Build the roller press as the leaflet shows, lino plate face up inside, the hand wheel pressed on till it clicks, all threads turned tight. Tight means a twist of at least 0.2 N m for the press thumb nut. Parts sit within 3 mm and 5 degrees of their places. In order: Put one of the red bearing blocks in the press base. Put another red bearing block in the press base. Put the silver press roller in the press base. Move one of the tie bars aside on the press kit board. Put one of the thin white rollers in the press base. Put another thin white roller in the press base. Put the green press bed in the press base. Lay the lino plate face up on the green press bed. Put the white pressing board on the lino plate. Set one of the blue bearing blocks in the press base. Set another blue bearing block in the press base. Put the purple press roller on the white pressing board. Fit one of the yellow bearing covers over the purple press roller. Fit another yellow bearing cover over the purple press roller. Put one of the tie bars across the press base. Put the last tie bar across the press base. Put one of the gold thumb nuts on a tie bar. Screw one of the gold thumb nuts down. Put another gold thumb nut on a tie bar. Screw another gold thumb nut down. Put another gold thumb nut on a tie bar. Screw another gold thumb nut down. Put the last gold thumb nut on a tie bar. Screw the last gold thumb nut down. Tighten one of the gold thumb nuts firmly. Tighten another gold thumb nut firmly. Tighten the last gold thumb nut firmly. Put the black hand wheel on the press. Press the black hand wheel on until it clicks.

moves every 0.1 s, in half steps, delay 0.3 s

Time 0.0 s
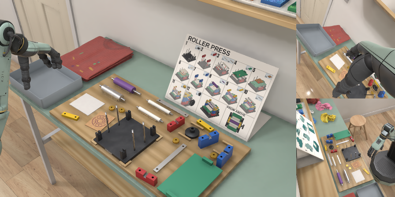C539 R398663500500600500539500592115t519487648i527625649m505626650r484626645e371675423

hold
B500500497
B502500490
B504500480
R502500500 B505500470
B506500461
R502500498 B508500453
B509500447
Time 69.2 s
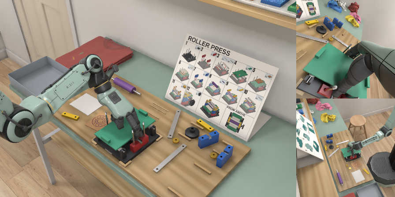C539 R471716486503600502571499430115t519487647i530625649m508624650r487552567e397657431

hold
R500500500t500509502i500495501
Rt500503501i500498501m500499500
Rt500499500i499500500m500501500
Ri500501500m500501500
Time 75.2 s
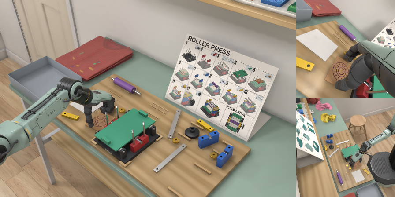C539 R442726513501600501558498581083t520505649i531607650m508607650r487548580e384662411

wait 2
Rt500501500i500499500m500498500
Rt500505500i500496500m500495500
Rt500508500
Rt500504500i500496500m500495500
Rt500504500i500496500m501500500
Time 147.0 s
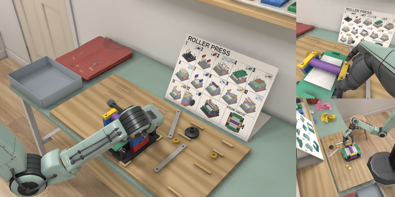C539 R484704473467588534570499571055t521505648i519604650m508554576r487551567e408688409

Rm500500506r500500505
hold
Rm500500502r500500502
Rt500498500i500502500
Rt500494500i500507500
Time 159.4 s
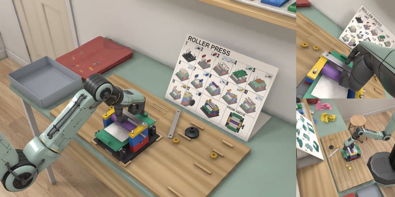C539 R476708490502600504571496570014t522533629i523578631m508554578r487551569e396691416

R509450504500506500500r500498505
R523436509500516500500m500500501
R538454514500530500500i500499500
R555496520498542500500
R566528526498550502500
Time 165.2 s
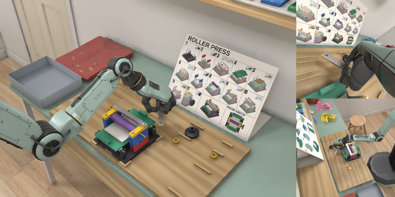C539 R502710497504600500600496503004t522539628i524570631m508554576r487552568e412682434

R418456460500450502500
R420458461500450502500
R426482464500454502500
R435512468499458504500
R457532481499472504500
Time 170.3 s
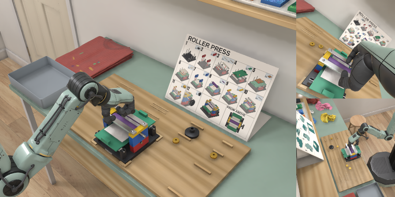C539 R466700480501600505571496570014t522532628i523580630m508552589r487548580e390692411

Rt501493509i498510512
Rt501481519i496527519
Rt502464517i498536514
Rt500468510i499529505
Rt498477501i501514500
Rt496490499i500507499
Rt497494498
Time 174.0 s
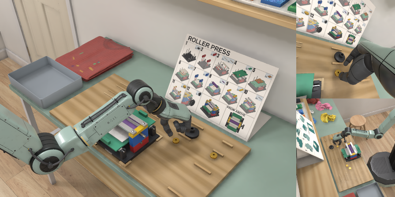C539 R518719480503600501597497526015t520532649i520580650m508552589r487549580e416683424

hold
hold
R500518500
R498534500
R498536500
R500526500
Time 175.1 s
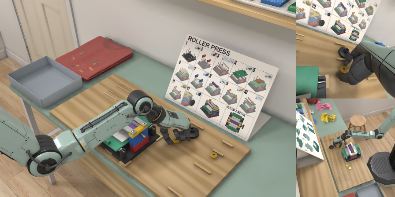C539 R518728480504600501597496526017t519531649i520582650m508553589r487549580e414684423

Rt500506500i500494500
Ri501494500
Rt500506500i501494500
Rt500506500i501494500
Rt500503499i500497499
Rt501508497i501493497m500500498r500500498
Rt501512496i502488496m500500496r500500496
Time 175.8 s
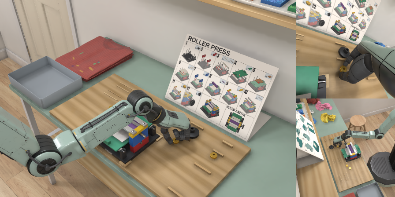C539 R517728480504600501597496526010t519535649i521576651m508553589r487549580e414684423

Rt501514496i502488496
Rm500500496r500500496
R500498500m500500496r500500497
R502484500m500500496r500500497
R502464500m500500496r500501497
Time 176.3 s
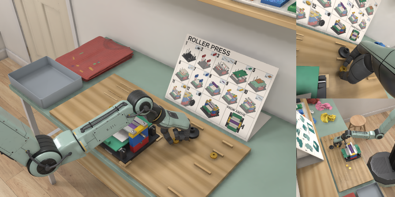C539 R517729480504600501597496526008t519536648i521574650m508553586r487549576e414684423

R500436500
R496414499500502500500t502513497m500500496r500501497
R484404501500504502500
R465406499500508502500m500501497r500501497
R440422495500514500500
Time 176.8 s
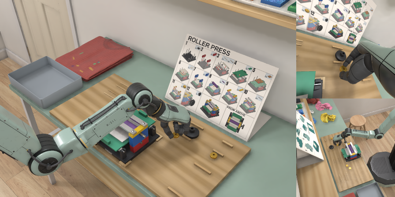C539 R518718480504600501597496526008t519536648i521574650m508553580r487550571e415684424

R416442492498520500500
R404460492498522502500m500500499r500501499
R406472492500522502500
R426492494500518502500
R452508496497512503500
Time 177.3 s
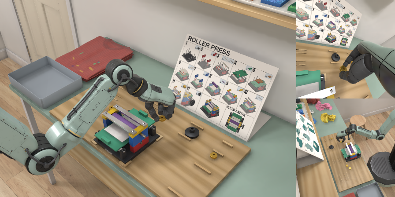C539 R502698479505600501599495513008t520537649i521574650m508554576r487551568e412685425

R476510497
hold
hold
hold
R500508502
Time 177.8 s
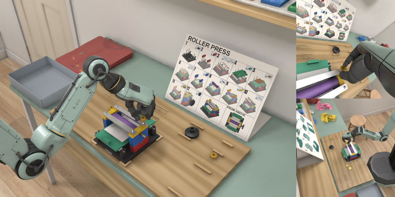C539 R488697477504600500600496502008t520537649i521574650m508554576r487551567e402688424

R500516502
R500518502
R500514500
R498508500
hold
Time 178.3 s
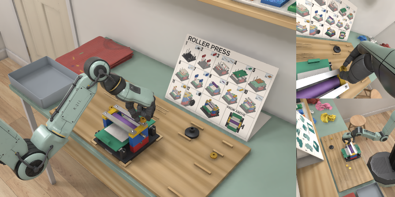C539 R488699478504600499600496502008t520537649i521574650m508554576r487551567e402688424

hold
Rt501509498i501491498
Rt500503499i500497499
Rt500499500i500501500
hold
Rt500499500
Rt500499500i500501500
Rt501497500i500503500
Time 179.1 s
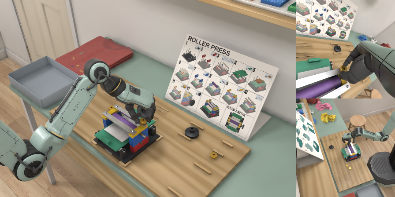C539 R488700478504600499600496502010t519536649i521576650m508554576r487551567e401688423

Rt500495500i499505500m500499503r500499504
Rt500496500m500499507r500499506
Rm500500507r500499506
R500500498m500501506r500499507
R500498490501500504500m499501505r500499506
R500496482500500508500m499500503r500499505
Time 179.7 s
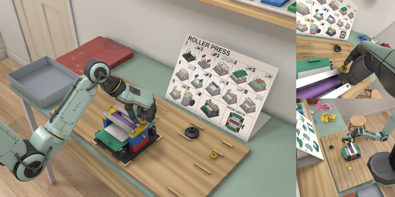C539 R488700478504600499600496502017t519531649i520582650m508553580r487550572e401688423

R493496474500500510500m500500503
R481498472500500508500r500499501
R470498475m500500502
R462498486500500502500m500500502
R459500502
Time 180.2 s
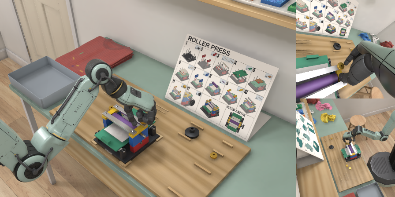C539 R486700473498600500600502502018t519531649i520582650m508553587r487549579e402688422

R463500513m500499502
R471500520
R479500522
R488500516
hold
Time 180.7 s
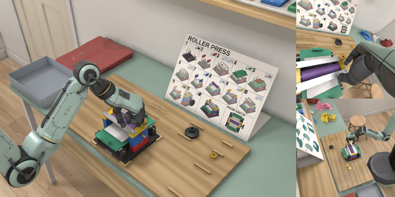C539 R476700473497600500600503502018t519531649i520582650m508552590r487548580e396690419

hold
hold
R510500531
R523500556
R539502539
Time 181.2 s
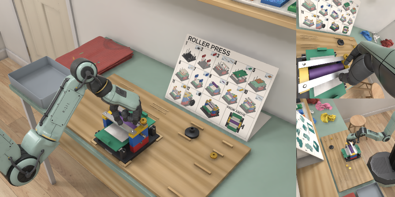C539 R474700475497600500600503502017t519531649i520582650m508552590r487548580e396690420

R546502506
R537500481
R522498472
R511500468
R501502465
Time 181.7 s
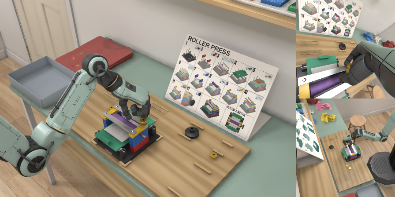C539 R483700482496600500600504502017t519531649i520581650m508552590r487548580e402687426

R490500469i499495499
R481500475
R471500484i500492499
R465500493
R458498505i500491498
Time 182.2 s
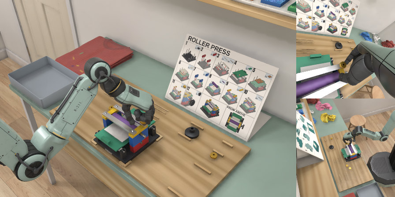C539 R484700475497600500600503502020t519531649i519587651m508552590r487548580e402688423

R457498520i501491498
R480500545i500494499
R510502557i499502501
R537502536i499504501
R548502504
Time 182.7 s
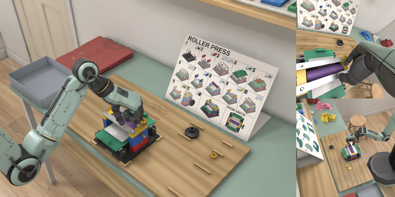C539 R475699476497600500600503502015t519530649i521578649m508552590r487548580e397690420

R537502481i500502500
R522498472
R509500467i499503500
R502502462
R491502465i498497500
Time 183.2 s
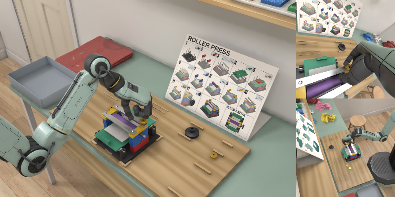C539 R484700482496600500600504503016t519531649i521580650m508552590r487548580e403687426

R481500475i499495499
R470500486i500494499
R465500493i500492499
R458498503i500490499
R457498520i501489499
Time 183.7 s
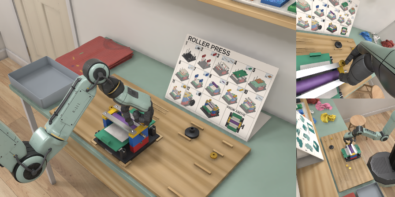C539 R483700474497600500600503502020t519531649i519587651m508552590r487548580e401688422

R478498544
R510502557i500501500
R537502536i499504500
R548502504
R537502481i500502500
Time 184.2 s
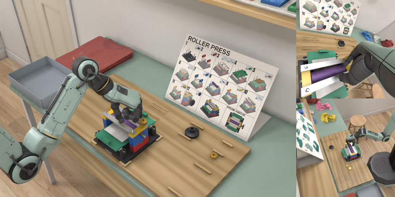C539 R476700480497600500600503502015t519530649i521577650m508552590r487548580e397689422

R522500472
R509500467i499503500
R502502464i498501500
R491502467
R481500474i499495500
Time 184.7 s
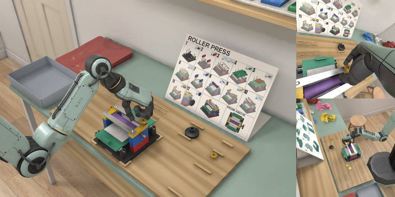C539 R485700480497600500600503503018t519531649i521583650m508552590r487548580e403687425

R471500484i500493499
R465498491i500492499
R458498503i501490499
R454498515i501490499
R468500514i500493499
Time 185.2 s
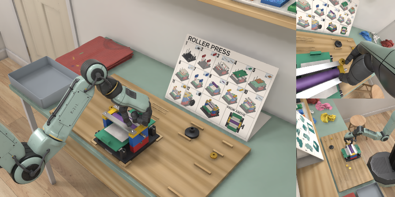C539 R482700473497600500600503502020t519530649i519588651m508552590r487548580e400689421

Ri500501500
R500500500i499504500
hold
R501500504i500502500
R508500530
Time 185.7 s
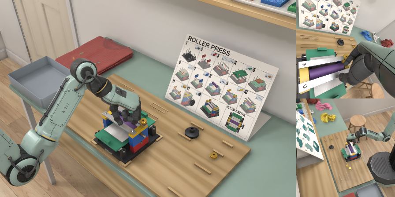C539 R474700476497600500600503502016t519530649i520579650m508552590r487548580e396690420

R521500554
R537502536
R546502506
R537500481
R522498472
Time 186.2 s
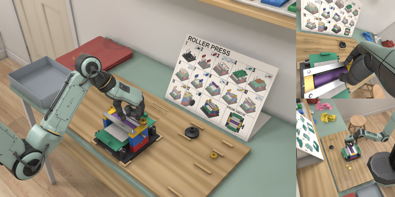C539 R478700483496600500600504502017t519531649i520581650m508552590r487548580e399688424

R511502468i499502500
R501502465i498500500
R491502467
R481500474i499494499
R471500484i500493499
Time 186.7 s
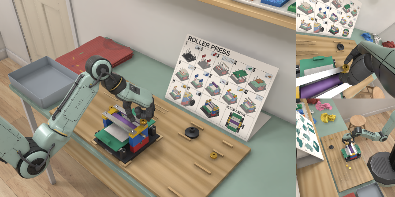C539 R485700478497600500600503503019t519531649i521586650m508552590r487548580e403687425

R465500493i500492499
R458498505i500491499
R457498520i500490498
R480500545i500493498
R510502559i499501500
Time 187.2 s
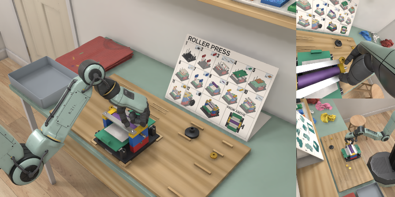C539 R480700473497600500600503501019t519530649i519585651m508552590r487548580e399689420

R535502536i499504501
R546502504
R537500481i500502500
R522498472i500502500
R509500467
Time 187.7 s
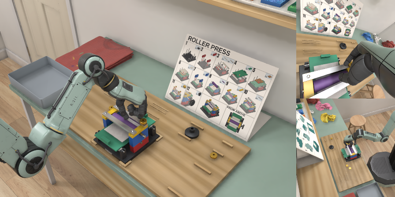C539 R480700483496600499600504502016t519531649i520580650m508552590r487548580e401688426

R502502464i498501500
R491502467
R481500474i499495499
R471500484i500493499
R465500493i500492499
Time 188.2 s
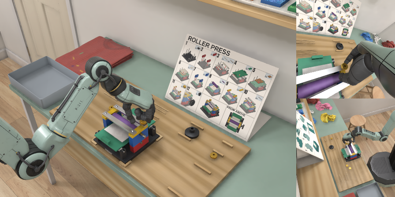C539 R485700477497600500600503502020t519531649i520587651m508552590r487548580e403688424

R458498503i500491499
R457498520i501490499
R478500544i500493499
R510502559i499500500
R537502536i499503500
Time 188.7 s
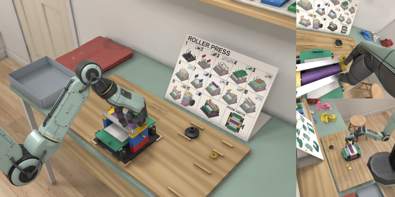C539 R477700474497600500600503502017t519530649i520581650m508552590r487548580e398690420

R546502504
R537500481i500502500
R522498472i500502500
R509500467
R502502464i498502500
